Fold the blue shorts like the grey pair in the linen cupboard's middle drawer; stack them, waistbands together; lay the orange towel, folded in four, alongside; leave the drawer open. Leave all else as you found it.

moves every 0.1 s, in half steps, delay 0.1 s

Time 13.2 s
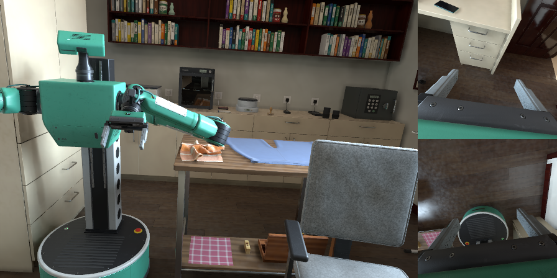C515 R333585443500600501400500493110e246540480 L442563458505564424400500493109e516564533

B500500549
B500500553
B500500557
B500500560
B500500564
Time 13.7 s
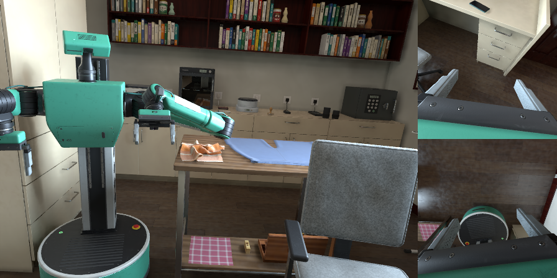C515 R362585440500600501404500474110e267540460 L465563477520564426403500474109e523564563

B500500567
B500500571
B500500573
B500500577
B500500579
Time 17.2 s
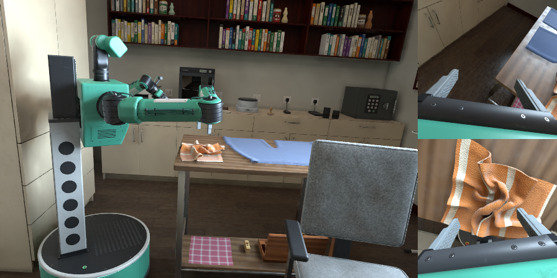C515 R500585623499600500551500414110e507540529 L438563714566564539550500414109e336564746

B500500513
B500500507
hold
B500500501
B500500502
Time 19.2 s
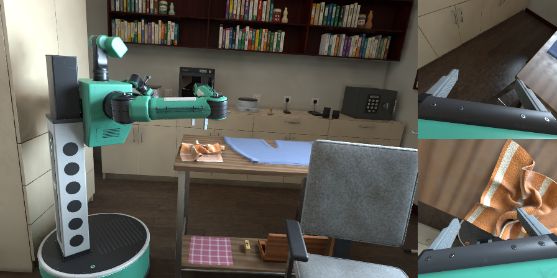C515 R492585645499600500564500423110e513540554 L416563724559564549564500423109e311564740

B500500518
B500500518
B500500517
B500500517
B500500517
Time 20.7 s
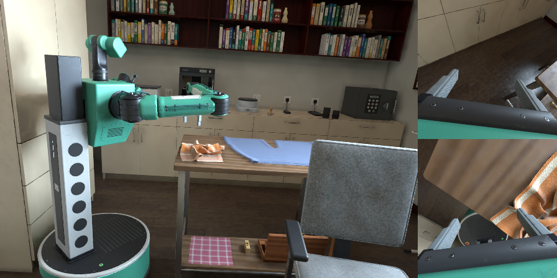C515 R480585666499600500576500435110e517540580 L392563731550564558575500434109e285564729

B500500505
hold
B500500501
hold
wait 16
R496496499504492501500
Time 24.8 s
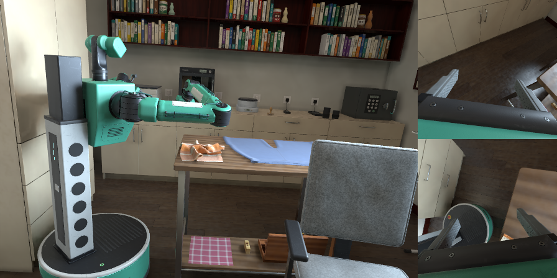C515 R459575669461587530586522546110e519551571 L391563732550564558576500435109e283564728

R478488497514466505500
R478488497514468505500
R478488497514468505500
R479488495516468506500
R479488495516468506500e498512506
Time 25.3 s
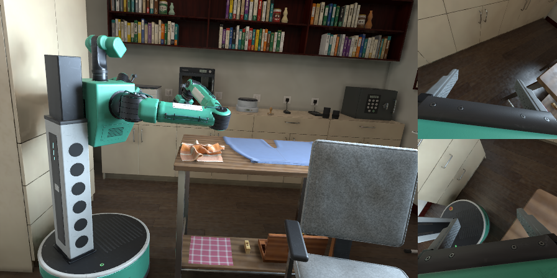C515 R453572669448581528566517573110e518556573 L391563732550564558576500435109e283564728

R479486495516468506500
R478486497514468505500
R479488495514468505500
R479488495516468506500
R481488497514470505500
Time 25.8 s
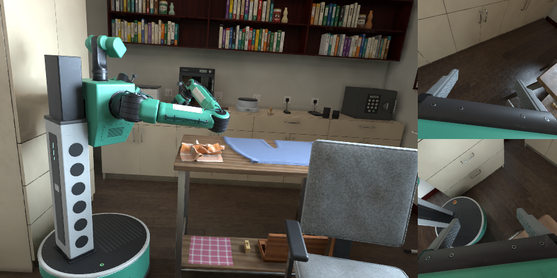C515 R447568668437575521540508591110e517559576 L391563732550564558576500435109e283564728

R483490496512474503500
R486492495509480504500
R489494495505486503500
R495496497503492502500
hold
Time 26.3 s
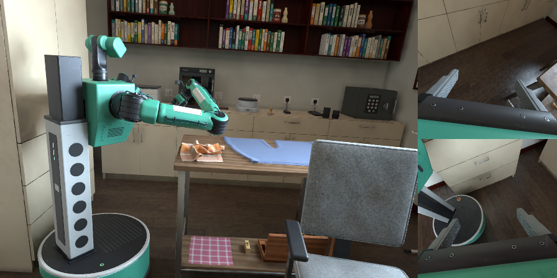C515 R443567668431571515521501598110e516563580 L391563732550564558576500435109e283564728

hold
R499498497
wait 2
R499498497
R499496494
hold
R499498497
hold
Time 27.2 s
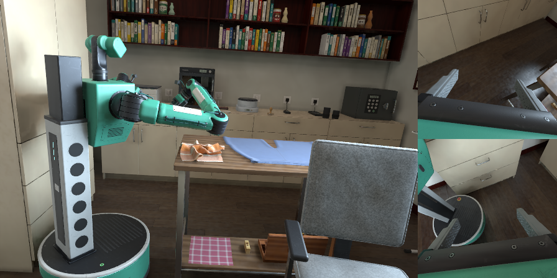C515 R443566667431570515521500598110e516563580 L391563732550564558576500435109e283564728

hold
B500500499
B500500494
B500500488
B500500482
B500500476
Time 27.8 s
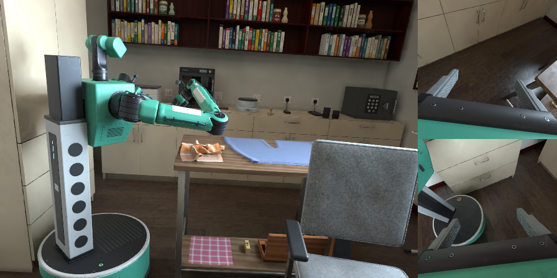C515 R445566665431570516523500597110e516563578 L394563731551564557575500433109e286564729

B500500470
B500500464
B500500459
B500500452
B500500448
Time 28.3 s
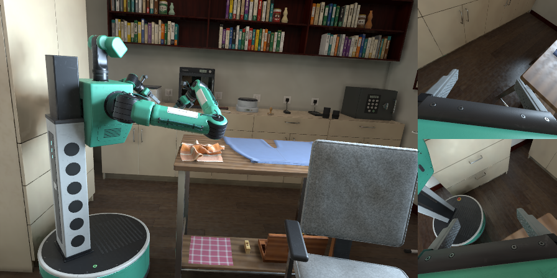C515 R455566654434570525536500593110e514563559 L413563725558564550565500424109e304564737

B500500443
B500500438
B500500435
B500500430
B500500426
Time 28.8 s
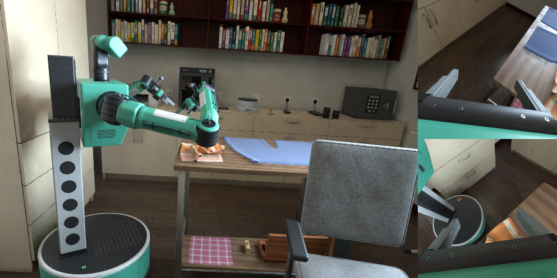C515 R468566630441570540556500583110e505563526 L444563710568564535546500411109e339564746

B500500424
B500500421
B500500420
B500500417
B500500416
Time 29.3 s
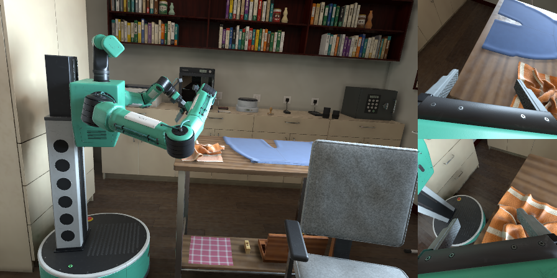C515 R477566597456570555578500562110e481563487 L477563680575564514518500402109e386564746

B500500415
B500500415
B500500414
B500500415
B500500416
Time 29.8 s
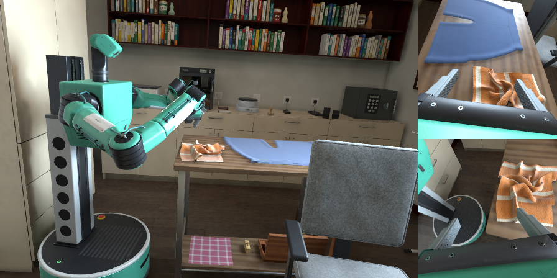C515 R475566559475570567594500534110e444563454 L501563638576564489486500401109e436564729

B500500418
B500500419
B500500423
B500499424
B500500428
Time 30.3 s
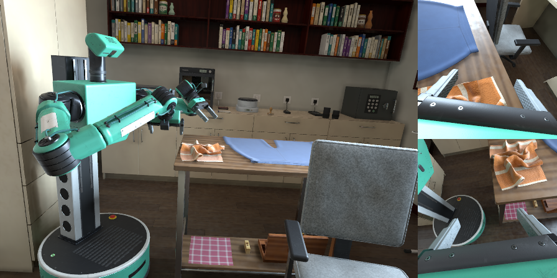C515 R462566526497570571600500505110e400563435 L511563593569564467457500410109e477564700

B500500432
B500500436
B500500441
B500500444
B500500449
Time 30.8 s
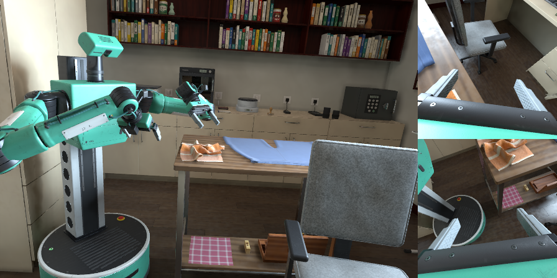C515 R445566503514570570598500480110e362563429 L508563556559564451436500423109e502564667

B500500454
B500500461
B500500466
B500500472
B500500478
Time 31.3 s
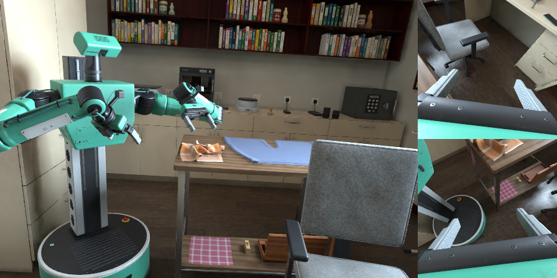C515 R431566491525570567594500465110e336563431 L502563534551564443425500434109e513564642

B500500485
B500500491
hold
B497503499
B492507500
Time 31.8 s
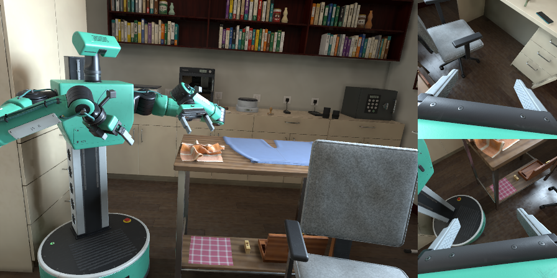C515 R427566488527570566592500461110e328563433 L500563528548564441422500437109e516564634

B486512500
B481517501
B476522500
B471526500
B467530500
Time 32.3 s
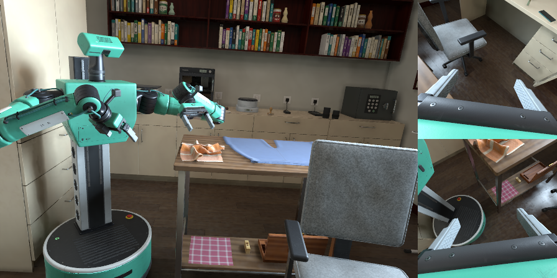C515 R428566501527570566592500461110e329563444 L501563541548564441422500437109e517564645

B463533501
B459537500
B455540500
B452542500
B450544501
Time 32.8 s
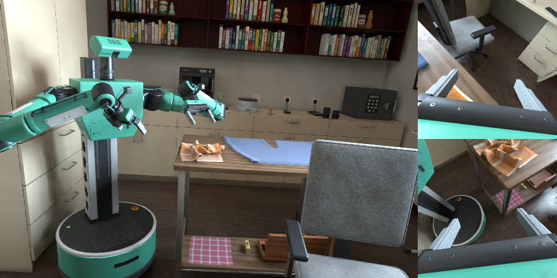C515 R429566530527570566592500461110e330563472 L502563570548564441422500437109e518564673

B449546501
B447548500
B446548500
B446548500
B446548500
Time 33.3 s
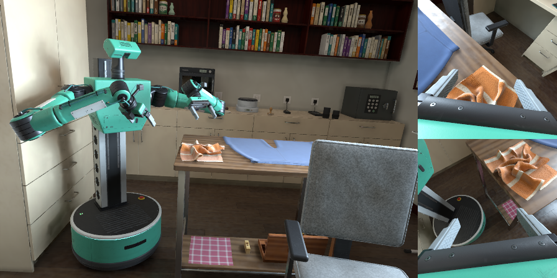C515 R431566569527570566592500462110e332563509 L504563609548564441423500437109e520564711

B448547500
B449546501
B451544501
B453542500
B456539500
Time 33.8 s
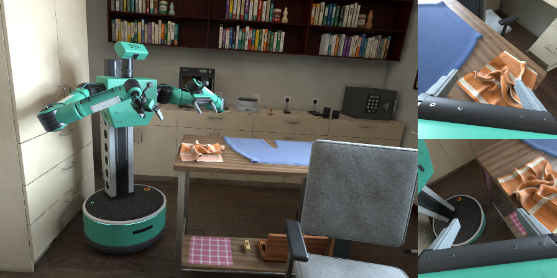C515 R433566607527571566592500462110e334563547 L506563647548564441423500437109e521564750

B459537500
B463533500
B467529500
B472525501
B477521500
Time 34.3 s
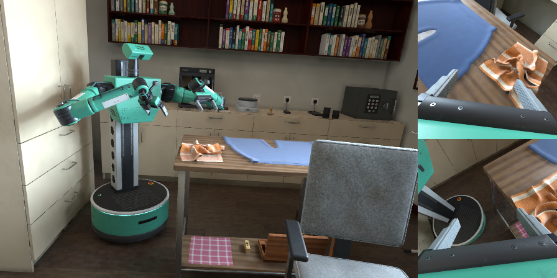C515 R434566634527571566592500462110e335563576 L507563674548564441423500437109e523564778

B482516500
B487511500
B492507500
hold
hold
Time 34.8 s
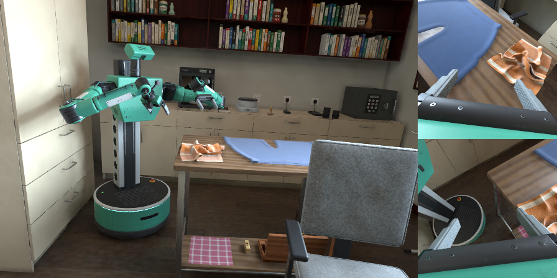C515 R435566644527571566592500462110e336563588 L508563685548564441423500437109e523564790

hold
hold
hold
B499501499
B497508492
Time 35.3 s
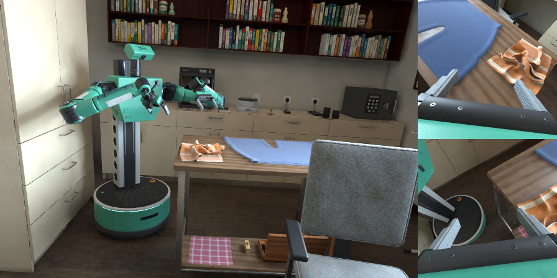C515 R435566644527570566592500462110e336563588 L508563684548564441423500437109e523564791

B493519481
B489531469
B486542460
B483551451
B482556446
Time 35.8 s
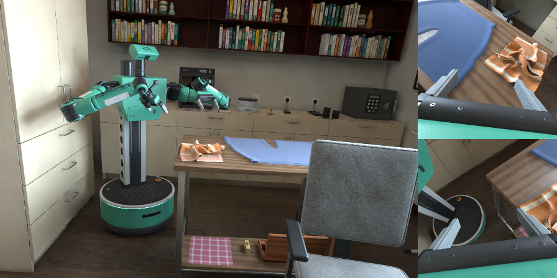C515 R433566651534570563588500452110e330563603 L509563683542564436416500445109e534564788

B481559442
B481560441
B481559442
B482554447
B484548453
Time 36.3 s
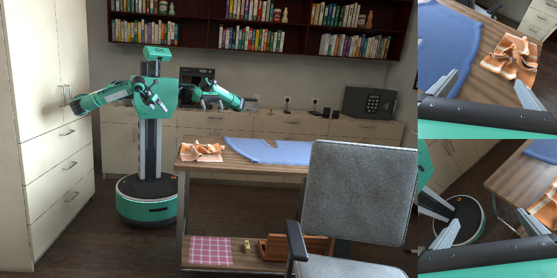C515 R432566666546570554576500435110e321563641 L514563682527564428407500464109e560564778

B487539461
B490528472
B494516484
B498506492
B498503490
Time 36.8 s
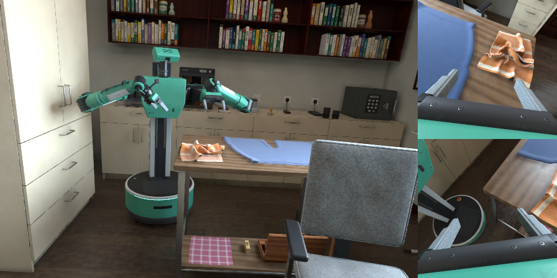C515 R433566674552571548568500427110e320563664 L516563680519564426403500475109e574564770

B496506480
B493512468
B491516457
B489519447
B488522438
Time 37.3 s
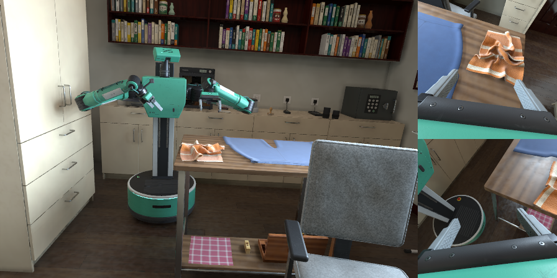C515 R424566677557570542559500420110e312563677 L508563674511564424401500486109e576564759

B487524432
B486526426
B485528422
B485528422
B485527423
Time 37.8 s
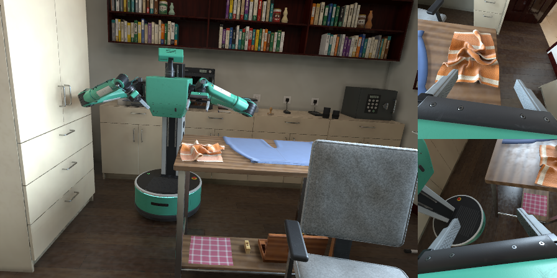C515 R406566687566570525536500407110e299563716 L485563662490564424401500513109e574564727

B486526427
B487524432
B488522438
B490518447
B491515456
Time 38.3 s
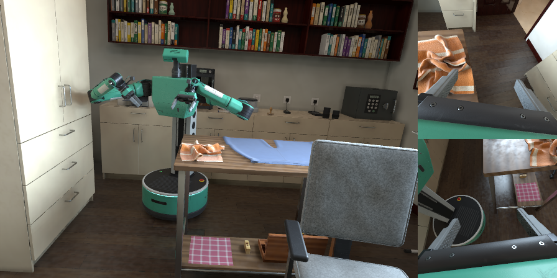C515 R392566702571570508511500401110e296563759 L462563657471564429407500538109e564564696

B493511468
B496507480
hold
hold
hold
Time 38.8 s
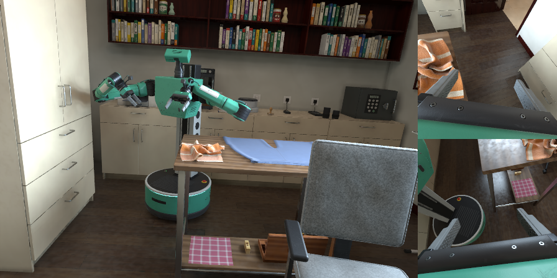C515 R388566707571570502502500400110e297563775 L454563657465564432411500545109e558564685

hold
hold
hold
hold
R498508499498506506500
R497516498495512511497
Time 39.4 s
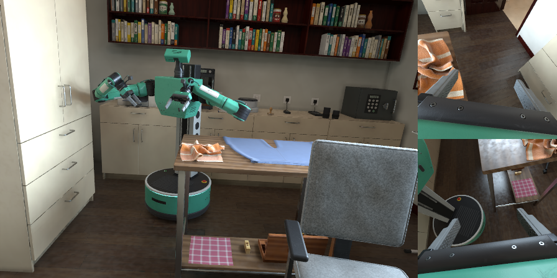C515 R388566707571570502502500400110e297563775 L454563657465564432411500545109e558564685

R493526496494520516500
R488534492494524520500
R485538490493526522500
R482540490493526522497
R478542493493526522500
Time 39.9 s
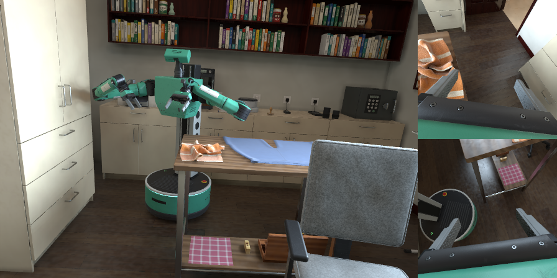C515 R386574705558580486484494401107e295561778 L454563657465564432411500545109e558564685

R477542494493526522500
R473542494493526524500
R471542493493526524497e497492505
R468544493493526522500e494492508
R466546496493526522500e499502504
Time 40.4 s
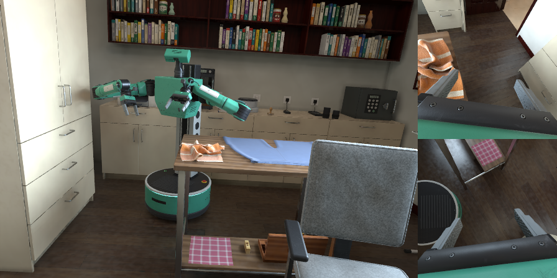C515 R379586702534589469463483409101e294559781 L454563657465564432411500545109e558564685

R463546497493526522500e501508503
R463546497493526522496
R462548496492526523500
R461546498492526523500
R460548499493526522500
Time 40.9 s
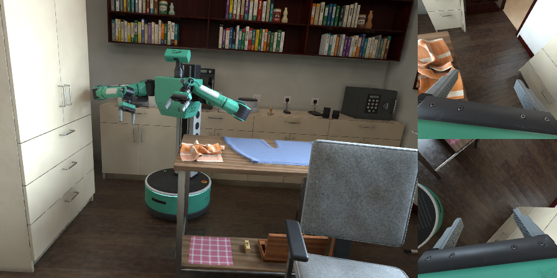C515 R369600701507590458447467422097e294561782 L454563657465564432411500545109e558564685

R457550500494526523497
R455550499494526523500
R454550500493526522500
R453550502493526522500
R454550503494526523496
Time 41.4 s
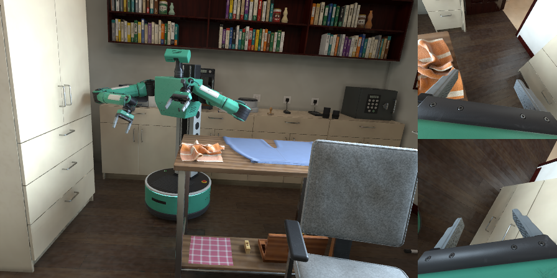C515 R357614700478586454439451438094e295566781 L454563657465564432411500545109e558564685

R454550503493526524500e513522485
R454554503492526523496
R452552504493526522500
R449554504495524518495
R445554504493522517500
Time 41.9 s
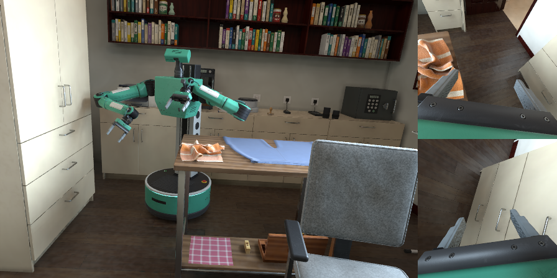C515 R345628700449575458438434457086e298574779 L454563657465564432411500545109e558564685

R439560507495520518495
R435560507495520518500e508524503
R431562506495522518495e509526501
R428564507492522519500e511530502
R425566507493520517495e512530501
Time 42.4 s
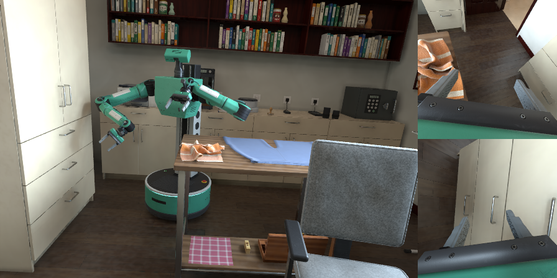C515 R327645701430563467443422473071e301582779 L454563657465564432411500545109e558564685

R420568508495520518500
R420566508495522518496
R424564509494520516500
R434556509495516514500
R447544507497512512500
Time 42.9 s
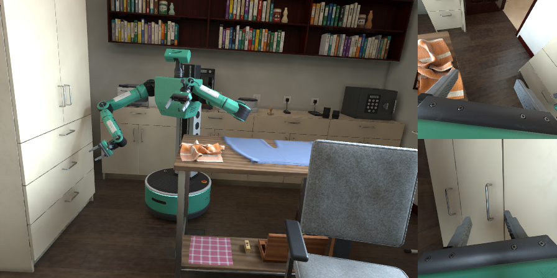C515 R306663703415549479453413488062e305591780 L454563657465564432411500545109e558564685

R462530506497510508500
R482514502498506503500
R496504502499502502497
R502498501500500500497
R502498501500498500497e500492493
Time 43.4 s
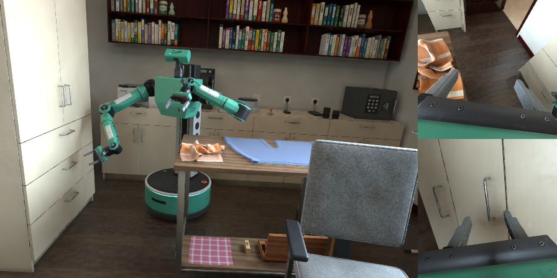C515 R298671704411542485458409493062e308595779 L454563657465564432411500545109e558564685

Re501496496
R499498502
hold
hold
hold
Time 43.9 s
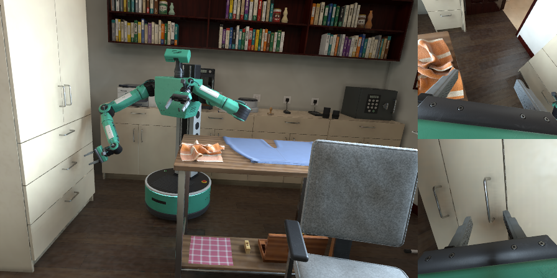C515 R298671704411542484459409493059e307595779 L454563657465564432411500545109e558564685

hold
R490504501
R477510499500500500495
R463516497
R457520495500500500496
R453522495
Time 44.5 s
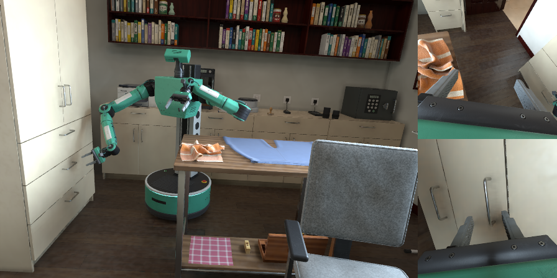C515 R292674703411542485459409493050e307595779 L454563657465564432411500545109e558564685

R452522496498500499497
R456520497
R462518499500500500500e506502492
R472514498
R479508498
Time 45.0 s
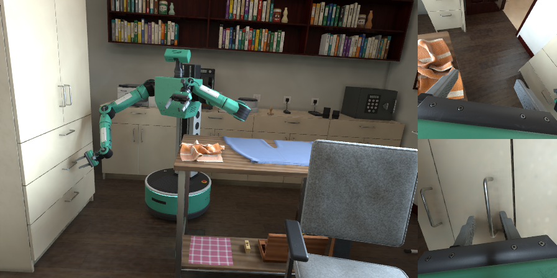C515 R280680702411542485459409493047e308596779 L454563657465564432411500545109e558564685

R490504501
R497500501500500500497
hold
hold
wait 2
R486504500500500500493
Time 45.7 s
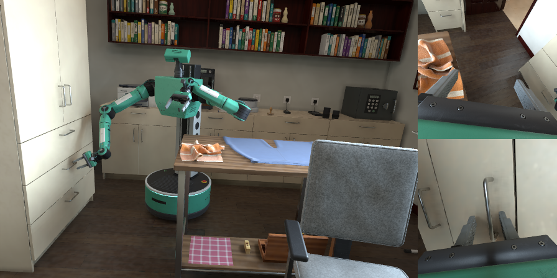C515 R278681702411542485458409493044e309596778 L454563657465564432411500545109e558564685

R469512499500500500484
R463514497
R468514498
R478506500
R492500502
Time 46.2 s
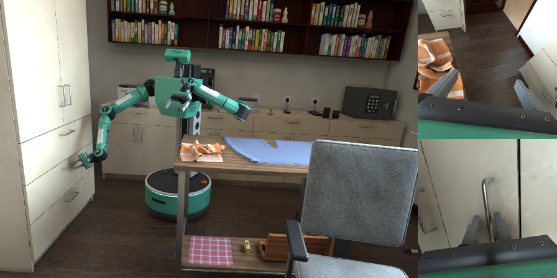C515 R271684701411542485458409493028e310598778 L454563657465564432411500545109e558564685

hold
R502498501
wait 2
R500498500500500500472
hold
R501498503
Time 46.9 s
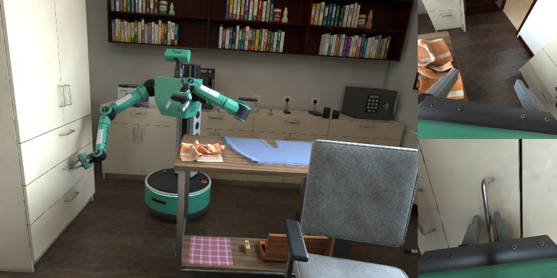C515 R270684701411542485458409493018e310598778 L454563657465564432411500545109e558564685

hold
hold
hold
R515502503
R528502502
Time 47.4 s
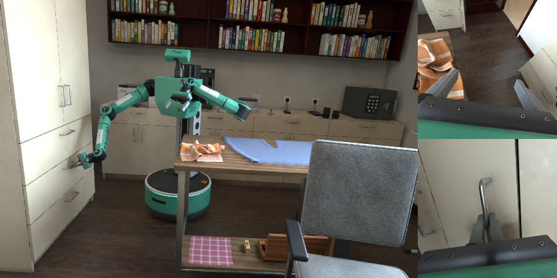C515 R270683701410542485459409495010e310598778 L454563657465564432411500545109e558564685

R545504501
R564504502
R575504503e509504490
R571504502e510502485
R560504500
